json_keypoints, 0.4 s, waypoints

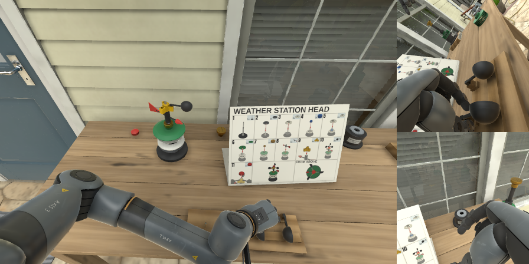R 497 -556 1082, 29 50 -82, 79 -61 -9, 31, tips 17 14 124, 26 78 125, 6 43 75, -13 40 66. L 374 -164 812, 38 -7 -92, -40 89 -23, 6, tips 17 -31 123, 25 -61 124, 6 -44 74, -13 -40 66. Base. Head 5 44. Camera 132 6 1403, 72 6 -69, 8 -100 0
{"right": {"points": [462.6, -615.7, 1180.3, 477.0, -540.7, 1084.3, 517.1, -571.5, 1079.7], "thumb": [16.8, 13.7, 123.7], "index": [26.4, 78.5, 125.1], "middle": [5.6, 43.5, 74.9], "ring": [-13.1, 40.4, 66.4]}, "left": {"points": [329.1, -155.4, 922.9, 369.0, -152.9, 809.0, 379.3, -175.6, 815.0], "thumb": [16.9, -30.6, 122.9], "index": [24.8, -61.1, 124.3], "middle": [5.6, -44.1, 74.2], "ring": [-13.1, -40.0, 65.8]}, "base": [0.0, 0.0, 0.000], "head": [0.081, 0.765]}

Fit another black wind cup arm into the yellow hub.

{"right": {"points": [463.0, -614.8, 1180.1, 477.1, -539.6, 1084.1, 517.8, -570.8, 1079.5], "thumb": [17.0, 13.5, 123.7], "index": [26.8, 78.1, 125.1], "middle": [5.6, 44.0, 74.3], "ring": [-13.3, 40.3, 65.9]}, "left": {"points": [328.1, -156.1, 919.7, 368.6, -154.6, 806.2, 377.8, -174.3, 811.5], "thumb": [16.9, -30.2, 123.3], "index": [24.8, -62.5, 124.8], "middle": [5.6, -43.8, 75.5], "ring": [-13.1, -40.3, 67.1]}, "base": [0.1, 0.0, -0.001]}
